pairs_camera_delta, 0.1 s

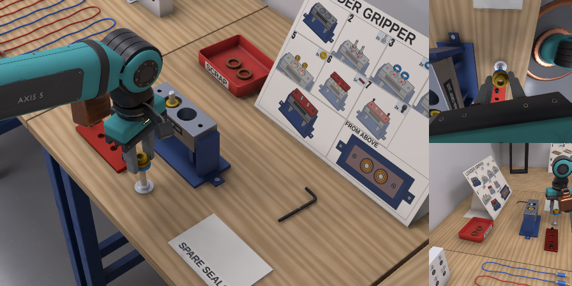R -134 30 1228, 1 71 70, -59 57 -57, 33. Camera 956, 0 -72 -70

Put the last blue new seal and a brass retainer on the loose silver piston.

position x=+1 y=+8 z=+7 grip=-5
